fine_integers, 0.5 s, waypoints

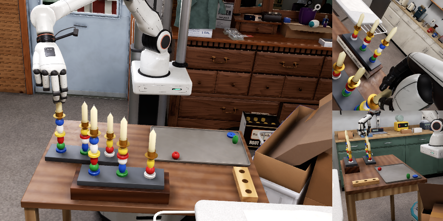R 626 -410 257, 1 1 -100, 97 26 2, 12, tips 21 49 177, 34 82 178, 9 83 178, -14 61 79, -31 60 72. Camera 1935 -219 874, -88 14 -45, 12 99 8
62602,-40986,25661,19162,24875,290,1249,2102,4860,17662,3408,8223,17830,858,8253,17777,-1428,6142,7945,-3129,5952,7241

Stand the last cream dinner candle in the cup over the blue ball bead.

62021,-40632,32556,19159,24872,272,3131,2187,3771,17670,3419,9499,17836,860,9443,17784,-1428,6142,8445,-3129,5952,7641
